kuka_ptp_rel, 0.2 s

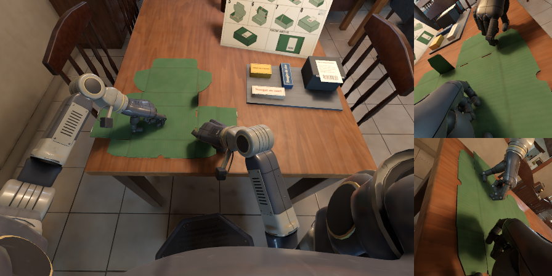R joints 32 -9 -44 119 13 -73 -43, 394 -69 763, 23 -6 -97, 64 76 10, 32, tips 15 14 108, 16 78 108, 6 44 74, -10 40 66, -21 39 60. L joints 40 49 -66 75 76 -81 -57, 492 129 759, -8 1 -100, -17 98 2, 30, tips 16 -16 107, 16 -77 107, 6 -44 74, -10 -40 66, -22 -39 60. Torso joints 494. Base. Head -9 60. Camera 93 -13 1338, 49 -8 -87, -16 -99 0

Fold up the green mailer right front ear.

R: PTP_REL {A1 -0.17, A2 0.99, A3 -0.41, A4 0.45, A5 0.02, A6 -0.92, A7 1.13}
R: GRIP(17.2)
L: GRIP(32.6)
L: SET_thumb({thumb_x -0.8, thumb_y 1.0, thumb_z -0.3})
L: SET_index({index_x -0.9, index_y -1.0, index_z 0.0})
